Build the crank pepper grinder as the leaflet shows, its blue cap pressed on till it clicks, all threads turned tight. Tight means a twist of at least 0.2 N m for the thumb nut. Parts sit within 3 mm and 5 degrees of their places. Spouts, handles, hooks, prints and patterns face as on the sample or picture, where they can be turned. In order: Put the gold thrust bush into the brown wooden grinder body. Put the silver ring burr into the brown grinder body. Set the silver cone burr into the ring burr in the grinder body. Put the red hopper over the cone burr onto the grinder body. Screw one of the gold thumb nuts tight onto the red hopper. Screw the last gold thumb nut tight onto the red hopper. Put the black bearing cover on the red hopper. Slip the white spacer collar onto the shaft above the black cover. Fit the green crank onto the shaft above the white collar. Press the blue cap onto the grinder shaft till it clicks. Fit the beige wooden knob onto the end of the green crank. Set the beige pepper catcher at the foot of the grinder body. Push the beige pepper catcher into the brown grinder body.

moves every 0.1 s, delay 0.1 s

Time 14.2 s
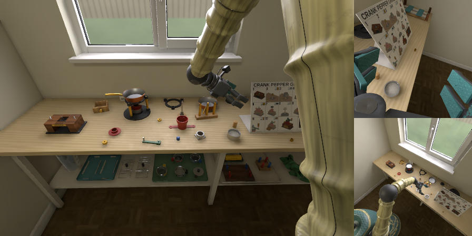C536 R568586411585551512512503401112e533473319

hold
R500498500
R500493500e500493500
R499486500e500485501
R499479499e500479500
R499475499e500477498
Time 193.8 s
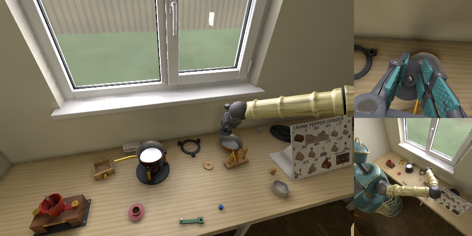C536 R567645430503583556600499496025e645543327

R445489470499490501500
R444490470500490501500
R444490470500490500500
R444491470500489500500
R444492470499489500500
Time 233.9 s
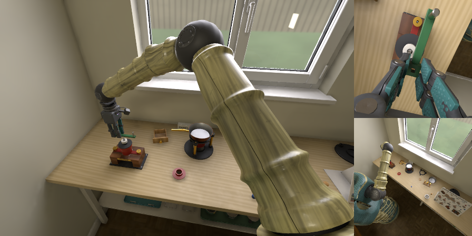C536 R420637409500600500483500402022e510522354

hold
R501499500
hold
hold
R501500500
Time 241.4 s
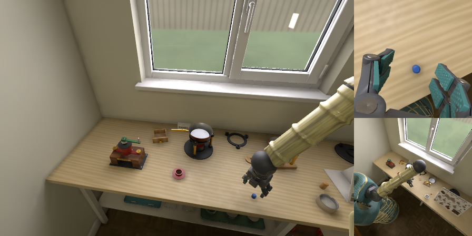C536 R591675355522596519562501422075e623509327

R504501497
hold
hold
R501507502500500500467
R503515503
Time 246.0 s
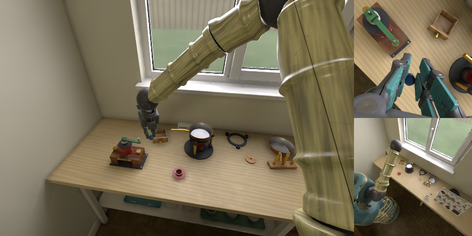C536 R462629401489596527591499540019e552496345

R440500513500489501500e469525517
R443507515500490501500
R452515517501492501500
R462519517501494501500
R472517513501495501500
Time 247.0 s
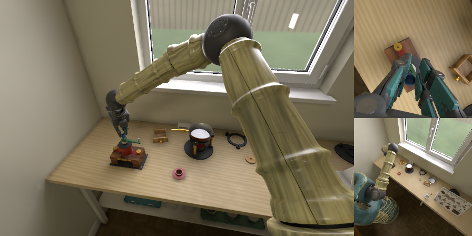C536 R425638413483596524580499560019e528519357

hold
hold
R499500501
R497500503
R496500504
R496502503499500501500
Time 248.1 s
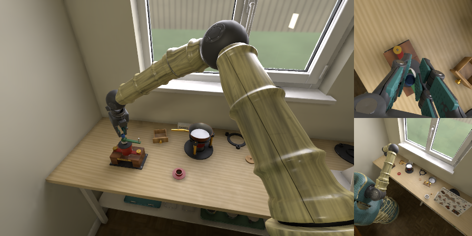C536 R424640415482596523580501560019e528522359

R500505499
R500507500
R500506500
R500505500
R500507499
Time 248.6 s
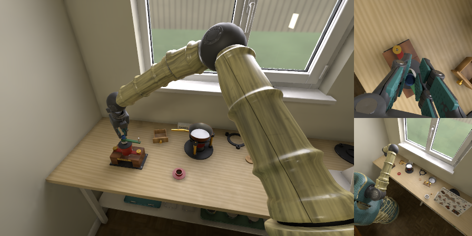C536 R424642415482596523580501560019e527523359

R500510500
R500512500
R500501500
hold
hold
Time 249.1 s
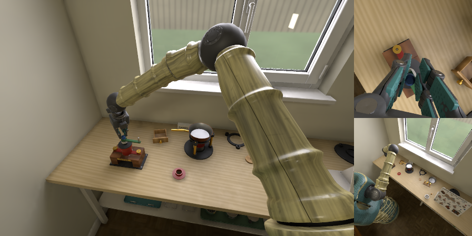C536 R424642415482596523580501560019e527524359

hold
hold
hold
R500500500500500500513
hold
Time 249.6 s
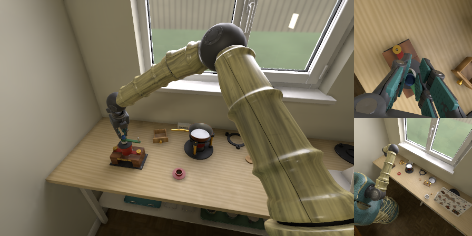C536 R424642415482596523580500560019e527524359

hold
hold
R500495500
R500486500
R505478500501501500500
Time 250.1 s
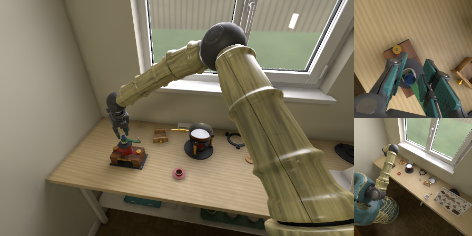C536 R424641415482596523580500560032e527523359

R516474501501502501500
R530475503502504502500
R544479506503506502500
R552484506504508502540e532468485
R554487506505509503540
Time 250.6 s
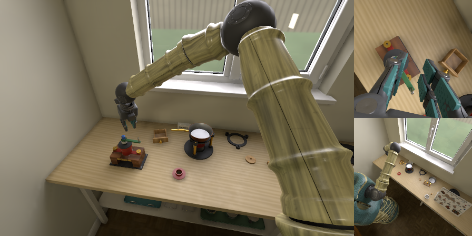C536 R438629416481594529584500554032e538513355

R554489506506510503539
R555492506506510502500
R556494507506510502500
R557495507506510502500e515473478
R556495506506510502500e510475477
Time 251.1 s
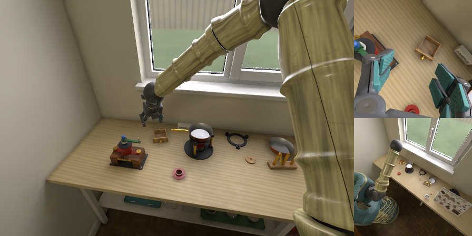C536 R469625420482589543593501537075e553496345

R554495506505510501500e509478479
R551496506504509501500
R546498506504507500500
R538499504503506500500
R527499503502504500500
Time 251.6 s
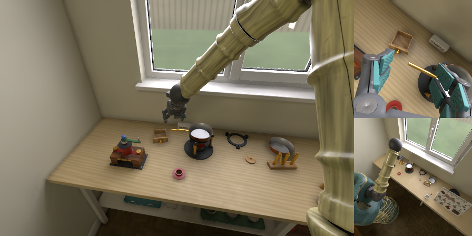C536 R496623423487584552597501523075e560486335

R517499502501502499500
hold
hold
hold
hold
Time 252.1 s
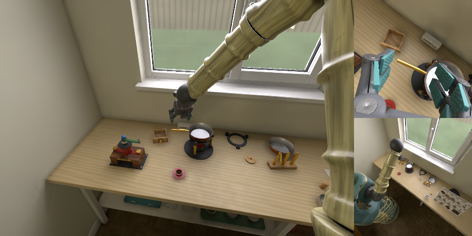C536 R502622423489584554598500520075e564485334

B500500497
B500500485
B500500468
R503499499 B500500452
R504499499500501501500 B500500441
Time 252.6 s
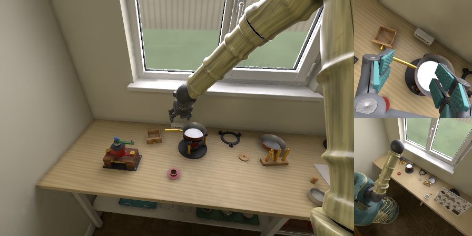C536 R502622423490584554598500520075e562485335

R503499499 B500500435
B500500434
B500500439
B500500449
B500500463
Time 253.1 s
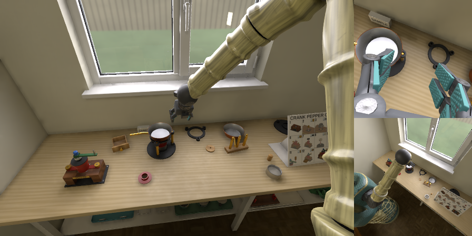C536 R503622423489584554598501519075e563485335

R498500500 B500500480
R496500500
hold
R498500500
R500500500
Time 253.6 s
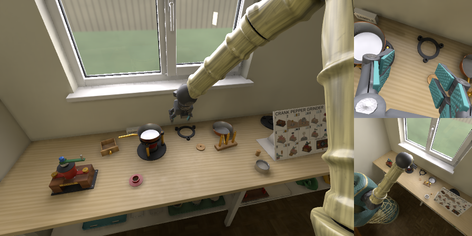C536 R502622423489584554598500519075e565485334

hold
hold
hold
R509503499500501500500
R520507499500503500500
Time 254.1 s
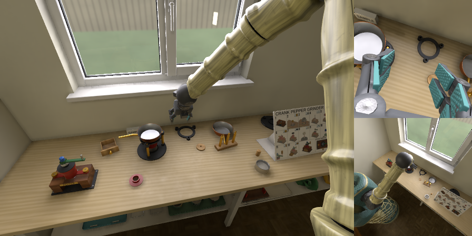C536 R503622423489584554598500519075e565485334

R531511499500504500500
R539514499501505500500
R546518498501507500500
R552520498501508500500
R555521498501509500500
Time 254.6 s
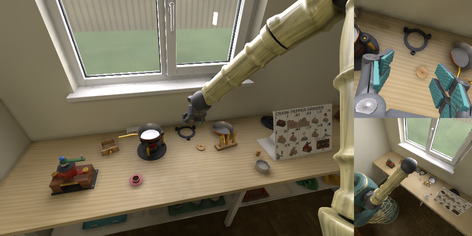C536 R522630423495583555600501509075e578489335

R555521498501510500500
R554520498501510500500e537517499
R555520498501511499500
R554520497501511499500
R555521497501511499500
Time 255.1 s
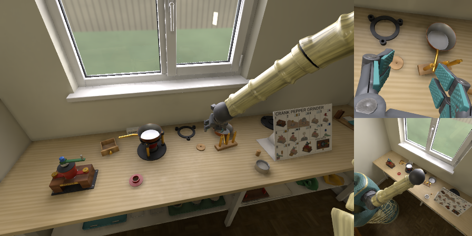C536 R553641421505582557600500490075e600499335

R556520498501511499500
R555520498501511500500e531519494
R554520498501511500500
R554520497501510499500
R555520497501510499500
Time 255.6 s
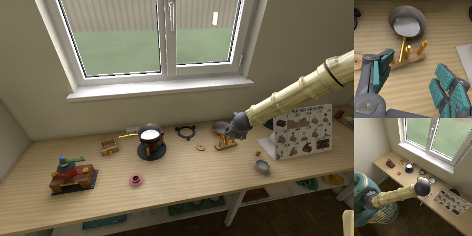C536 R582653420516581556596501471075e619510332

R554520497501510499500
R554520498501509499500e523518492
R552519498501509499500
R546517497501508499500
R540515497500506499500
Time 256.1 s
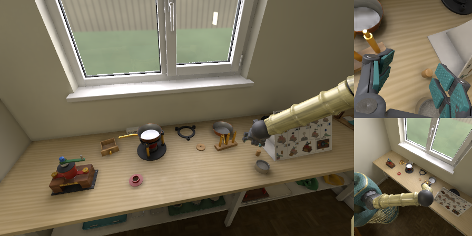C536 R611664419527580553589500455075e633521327

R531511499500504499500
R521507499500503500500
R510503499
hold
hold
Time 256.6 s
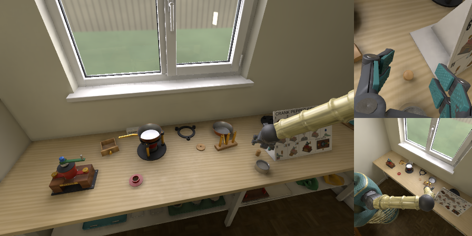C536 R624669418530580552587500450075e640526324

R499499500
R500500501500500499473
R501505502
R501512504501500500500e499510507
R502519506e500515509
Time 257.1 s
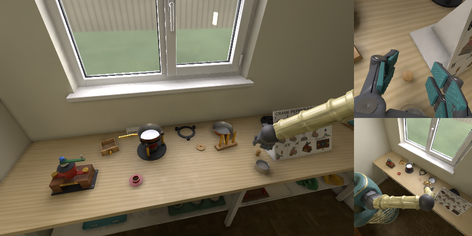C536 R624670419530580552587500450050e639527325

R503522506e501519510
R502522503e501519509
R500519501e502518507
R499514499
R499510499
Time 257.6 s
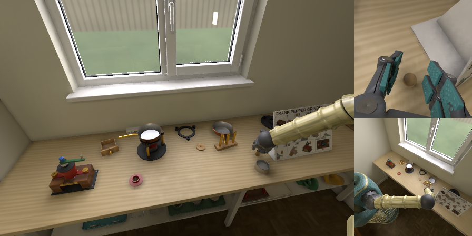C536 R625681421530580552586500450048e639536329

hold
R499501500
hold
R499499500500500500469
hold
hold
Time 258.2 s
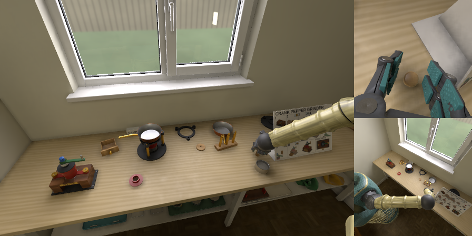C536 R625684421530580552587500450048e640539330

hold
hold
hold
R500500499500500499492
hold
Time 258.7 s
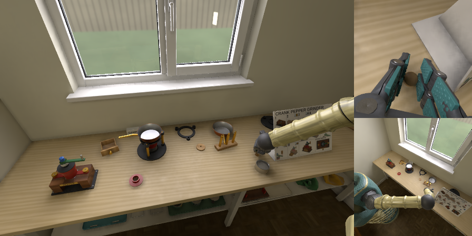C536 R625684421530580552587500450024e640539330

hold
hold
R498489499
R495478499
R484469498500498500500
R471467495500496500500
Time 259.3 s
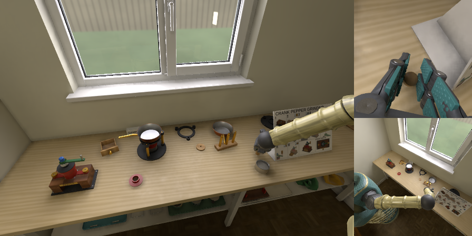C536 R624679420531579553587500450024e639535329

R458466494500494500500e486470497
R451467493500493500500e481470500
R447469493500491500500
R445471492499490500500
R444472492500490500500
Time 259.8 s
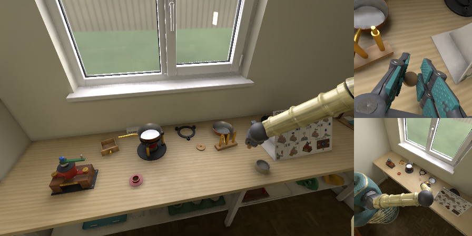C536 R603662418524579556592500461024e633520327

R443474492500490500500e477477504
R443475493500489500500e475477505
R442476492500489500500e474478505
R442477492500489500500
R443477491500489500500
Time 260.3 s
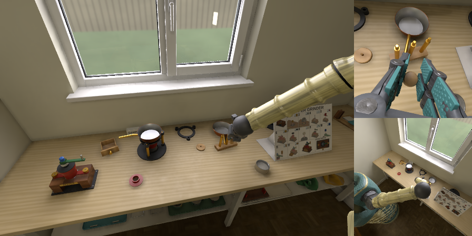C536 R572648414513579560598499479024e620508329

R443477492500488500500
R442478492500488501500e469479503
R442478492499489501500e466479502
R442478491499489500500e466480501
R442478491500489500500e465481501
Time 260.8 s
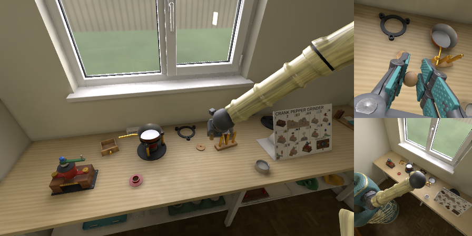C536 R541636409501579561600499500024e604497331

R444478492500490500500e465481500
R449480493500492501500e467483498
R456483494500493501500
R467487495500494500500
R477491496500496500500
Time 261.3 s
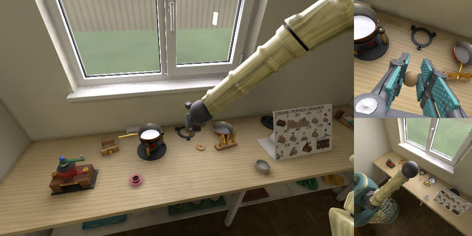C536 R514625405491579560599499516024e585487331

R488495498
R496498500
hold
hold
hold
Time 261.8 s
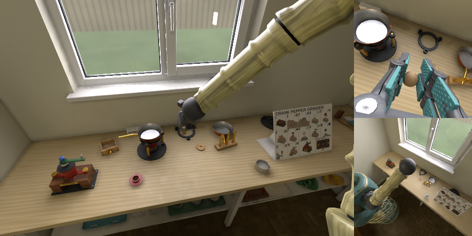C536 R507622404489579560598499520024e581485330

hold
B500500503
B500500514
B500500530
R497500500 B500500545
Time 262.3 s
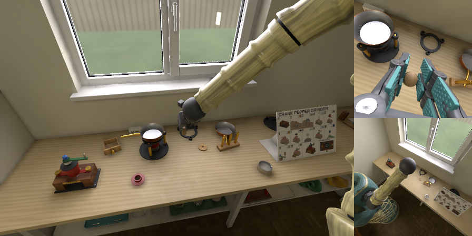C536 R507622405488579560598500520024e582485329

R496500500 B500500556
R497500500 B500500565
B500500570
R499500499 B500500572
B500500569
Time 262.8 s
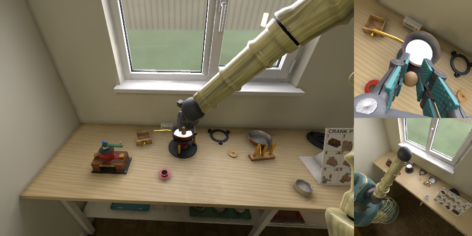C536 R506622404489579560598499520024e583485328

B500500563
B500500554
B500500542
R502499500 B500500527
hold
